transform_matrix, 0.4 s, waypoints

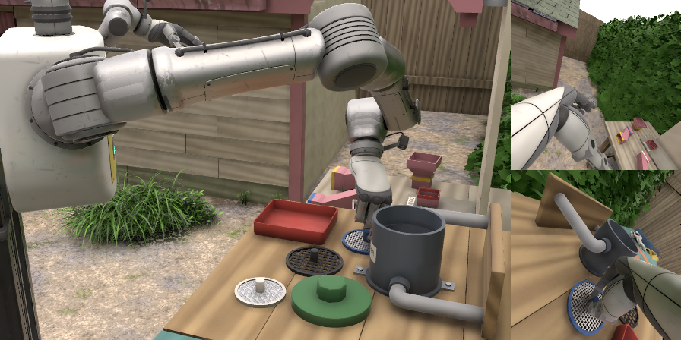R 601 -155 27, -12 3 -99, -22 -97 0, 3, tips 16 36 134, 17 62 135, 7 48 68, -11 46 60. L 403 540 289, 63 -53 -57, -60 -80 8, 104, tips 9 10 133, 25 -112 135, 7 -113 135, -11 -113 131. Base. Camera 95 -1065 535, 27 90 -35, 96 -29 -1
right matrix: 0.967 -0.225 -0.117 0.601 -0.223 -0.974 0.026 -0.155 -0.119 0.001 -0.993 0.027; gripper: 0.003; thumb: 0.016 0.036 0.134; index: 0.017 0.062 0.135; middle: 0.007 0.048 0.068; ring: -0.011 0.046 0.060
left matrix: 0.498 -0.596 0.630 0.403 -0.291 -0.799 -0.526 0.540 0.817 0.079 -0.571 0.289; gripper: 0.104; thumb: 0.009 0.010 0.133; index: 0.025 -0.112 0.135; middle: 0.007 -0.113 0.135; ring: -0.011 -0.113 0.131
base: 0.000 0.000 0.000

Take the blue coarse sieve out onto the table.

right matrix: 0.968 -0.223 -0.116 0.601 -0.221 -0.975 0.023 -0.155 -0.118 0.003 -0.993 0.025; gripper: 0.005; thumb: 0.016 0.035 0.134; index: 0.017 0.064 0.135
left matrix: 0.497 -0.597 0.630 0.402 -0.292 -0.799 -0.526 0.540 0.817 0.077 -0.571 0.290
base: 0.000 0.000 -0.001
